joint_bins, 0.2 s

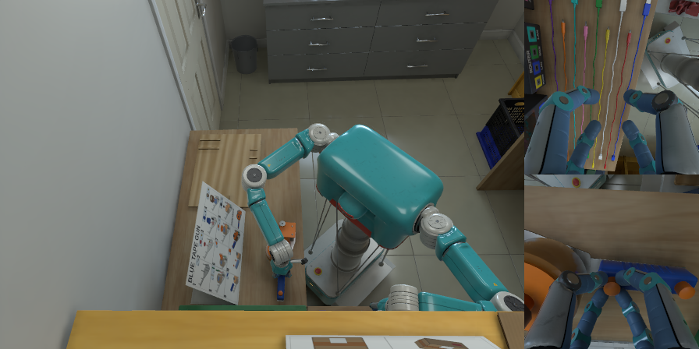R joints 89 27 -87 85 92 -76 69, 463 -41 53, 0 0 -100, 100 10 -1, 16, tips 0 -15 123, 15 0 124, 0 15 123, -14 0 124. L joints 93 87 -63 114 -66 102 -28, 381 342 295, 0 0 -100, 19 -98 0, 40, tips 0 27 123, 27 0 123, 0 -27 123, -27 0 123. Torso joints 405. Camera 773 310 1476, -33 -44 -83, -75 66 -5

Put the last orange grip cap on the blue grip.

128 128 128 127 128 128 127 44 128 127 128 129 128 128 128 129 128 128 128 128 128 128 128 128 128 128 128 81 128 128 128 128 128 128 128 128 128 128 128 128 128
